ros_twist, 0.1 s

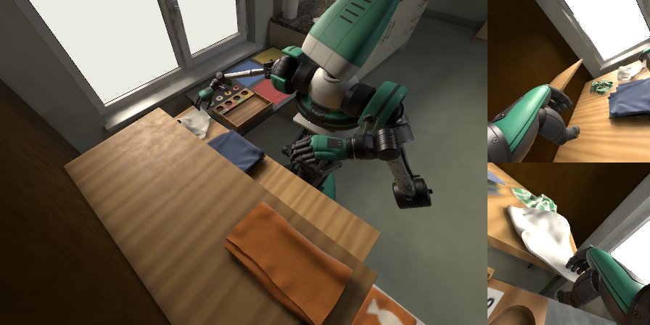R 228 -714 4, 39 -7 -92, 90 -18 40, 48, tips 15 16 124, 21 78 125, 4 79 125, -12 79 122, -28 81 109. L 426 117 396, 24 -42 -88, -44 76 -48, 41, tips 15 -19 124, 21 -75 125, 4 -75 125, -13 -76 122, -28 -78 109. Base. Camera 824 287 949, -39 -43 -81, -69 73 -6

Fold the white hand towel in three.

right_twist: {linear: {x: 0.000, y: -0.009, z: -0.016}, angular: {x: -0.09, y: -0.48, z: 0.07}}
right_gripper: {position: 0.048}
right_thumb: {thumb_x: 0.000, thumb_y: 0.000, thumb_z: 0.000}
right_index: {index_x: 0.000, index_y: 0.000, index_z: 0.000}
right_middle: {middle_x: 0.002, middle_y: -0.004, middle_z: 0.010}
right_ring: {ring_x: 0.000, ring_y: 0.000, ring_z: 0.000}
right_little: {little_x: 0.000, little_y: 0.000, little_z: 0.000}
left_twist: {linear: {x: 0.000, y: 0.000, z: 0.000}, angular: {x: 0.00, y: 0.00, z: 0.00}}
left_gripper: {position: 0.041}
left_thumb: {thumb_x: 0.000, thumb_y: 0.000, thumb_z: 0.000}
left_index: {index_x: 0.000, index_y: 0.000, index_z: 0.000}
left_middle: {middle_x: 0.000, middle_y: 0.000, middle_z: 0.000}
left_ring: {ring_x: 0.000, ring_y: 0.000, ring_z: 0.000}
left_little: {little_x: 0.000, little_y: 0.000, little_z: 0.000}
cmd_vel: {linear: {x: 0.000, y: 0.000}, angular: {z: 0.00}}
